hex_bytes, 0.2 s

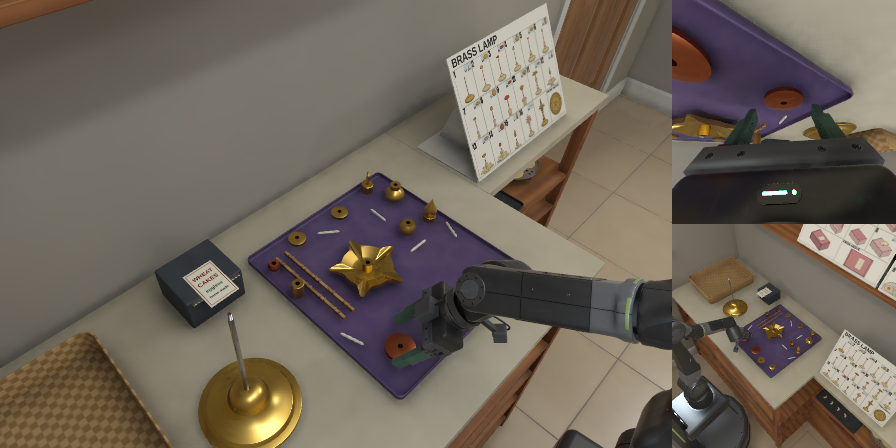R 124 801 491, -61 79 7, -11 0 -99, 78. Base. Camera 835, 1 72 69, 100 -1 0

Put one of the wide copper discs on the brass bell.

8438098658008008004AC800800800
